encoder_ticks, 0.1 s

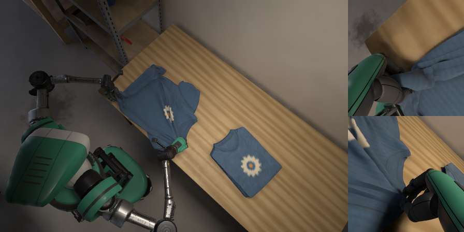R joints 76 76 -75 125 45 -62 61, 511 -258 845, 6 0 -100, 100 -3 6, 0, tips 16 44 122, 20 59 125, 4 58 125, -12 52 121, -28 55 109. L joints 98 63 -93 111 84 -89 140, 477 224 841, 1 -53 -85, 2 -85 53, 0, tips 18 -41 124, 22 -53 127, 4 -47 125, -12 -47 122, -28 -49 109. Torso joints 189. Base. Camera 329 -389 2077, 23 21 -95, 68 -73 0
2912,2910,1190,3472,2556,1344,2744,0,16,44,122,20,59,125,4,58,125,-12,52,121,-28,55,109,3166,2760,988,3316,3000,1036,3642,0,18,-41,124,22,-53,127,4,-47,125,-12,-47,122,-28,-49,109,189,0,0,2048

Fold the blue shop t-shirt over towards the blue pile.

2908,2939,1195,3450,2580,1395,2693,1,21,79,98,20,34,114,5,46,119,-12,52,121,-28,55,109,3160,2712,992,3286,2998,1036,3662,0,22,-86,96,18,-23,111,5,-36,118,-12,-47,122,-28,-49,109,189,0,0,2048
